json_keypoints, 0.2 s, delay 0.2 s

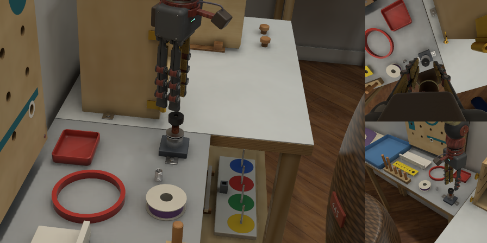R 460 -234 130, 0 0 -100, -47 -88 0, 44. Camera 525 631 629, -8 -83 -55, -100 6 6
{"arm": {"points": [459.9, -233.8, 249.6, 474.7, -205.6, 129.6, 444.6, -261.6, 129.6]}}

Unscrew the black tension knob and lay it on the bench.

{"arm": {"points": [454.7, -228.5, 216.4, 469.6, -202.3, 96.5, 441.0, -254.5, 96.3]}}
